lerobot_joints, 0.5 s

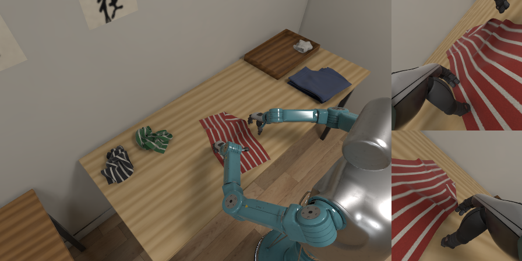R joints 59 29 -65 84 23 -74 67, 601 -186 45, 0 -1 -100, 97 -24 1, 73, tips 15 4 126, 21 93 126, 4 92 126. L joints 58 16 -64 71 27 -58 40, 607 72 15, 0 0 -100, -97 24 0, 56, tips 16 -11 124, 21 -82 125, 5 -83 125. Torso joints 299. Base. Camera 78 685 1223, 48 -40 -78, -66 -75 -2
{"right_j1.pos": 58.9, "right_j2.pos": 29.2, "right_j3.pos": -64.9, "right_j4.pos": 84.5, "right_j5.pos": 22.8, "right_j6.pos": -73.5, "right_j7.pos": 66.6, "right_grip.pos": 76, "right_thumb_x.pos": 15.3, "right_thumb_y.pos": 4.0, "right_thumb_z.pos": 125.5, "right_index_x.pos": 20.6, "right_index_y.pos": 92.5, "right_index_z.pos": 125.7, "right_middle_x.pos": 4.3, "right_middle_y.pos": 92.1, "right_middle_z.pos": 125.6, "left_j1.pos": 57.7, "left_j2.pos": 16.0, "left_j3.pos": -64.1, "left_j4.pos": 71.3, "left_j5.pos": 27.2, "left_j6.pos": -58.0, "left_j7.pos": 40.2, "left_grip.pos": 59, "left_thumb_x.pos": 15.6, "left_thumb_y.pos": -11.2, "left_thumb_z.pos": 124.4, "left_index_x.pos": 21.1, "left_index_y.pos": -82.2, "left_index_z.pos": 125.4, "left_middle_x.pos": 4.6, "left_middle_y.pos": -82.6, "left_middle_z.pos": 125.1, "t1.pos": 298.6, "forward.pos": 0.0, "left.pos": 0.0, "turn_left.pos": 0.0}

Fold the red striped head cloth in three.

{"right_j1.pos": 56.3, "right_j2.pos": 25.9, "right_j3.pos": -67.3, "right_j4.pos": 91.6, "right_j5.pos": 17.9, "right_j6.pos": -81.1, "right_j7.pos": 73.6, "right_grip.pos": 80, "right_thumb_x.pos": 15.3, "right_thumb_y.pos": -8.3, "right_thumb_z.pos": 124.5, "right_index_x.pos": 21.6, "right_index_y.pos": 83.7, "right_index_z.pos": 125.8, "right_middle_x.pos": 4.4, "right_middle_y.pos": 82.9, "right_middle_z.pos": 125.6, "left_j1.pos": 57.7, "left_j2.pos": 15.9, "left_j3.pos": -64.2, "left_j4.pos": 70.8, "left_j5.pos": 27.6, "left_j6.pos": -57.9, "left_j7.pos": 40.0, "left_grip.pos": 59, "left_thumb_x.pos": 14.6, "left_thumb_y.pos": -11.2, "left_thumb_z.pos": 124.4, "left_index_x.pos": 20.7, "left_index_y.pos": -82.1, "left_index_z.pos": 125.5, "left_middle_x.pos": 3.8, "left_middle_y.pos": -82.5, "left_middle_z.pos": 125.1, "t1.pos": 298.3, "forward.pos": -0.1, "left.pos": -0.1, "turn_left.pos": 0.0}
